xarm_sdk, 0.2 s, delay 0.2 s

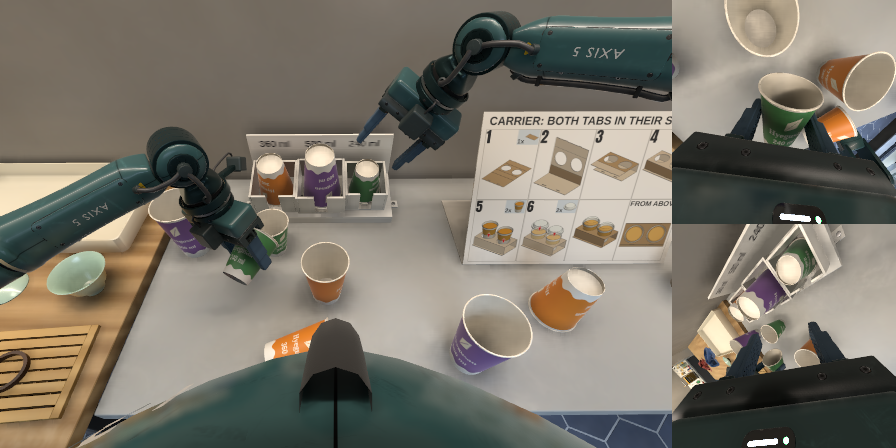R 553 -78 240, 22 48 -85, -28 -81 -52, 66. L 422 148 113, -2 -23 -97, -48 -85 21, 57. Base. Head 0 49. Camera 108 0 553, 66 0 -75, 0 -100 0
right.set_servo_cartesian([552.8, -77.5, 240.0, -148.6, -2.2, -20.7])
right.set_gripper_position(510)
left.set_servo_cartesian([422.3, 147.8, 113.2, 167.6, -5.2, -28.4])
left.set_gripper_position(438)
base.move(0.0, 0.0, 0.0)
head.move(0.0, 48.6)

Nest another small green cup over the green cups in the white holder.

right.set_servo_cartesian([520.3, -81.8, 272.4, -137.5, 10.4, -24.7])
left.set_servo_cartesian([429.7, 125.3, 143.1, 161.6, -5.0, -11.9])
left.set_gripper_position(433)
base.move(0.0, -0.2, 0.0)
head.move(-0.1, 48.6)
